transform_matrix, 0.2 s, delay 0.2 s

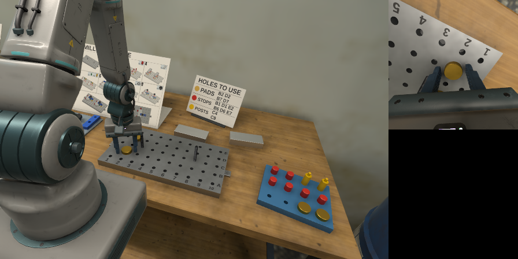R 373 47 38, 1 1 -100, -49 87 0, 48. Base. Camera -131 -283 552, 80 15 -58, 25 -96 9
matrix: -0.870 -0.493 0.006 0.373 -0.493 0.870 0.005 0.047 -0.008 0.002 -1.000 0.038; gripper: 0.048
base: 0.000 0.000 0.000

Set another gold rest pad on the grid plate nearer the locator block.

matrix: -0.864 -0.503 0.007 0.369 -0.503 0.864 0.005 -0.014 -0.009 0.001 -1.000 0.079
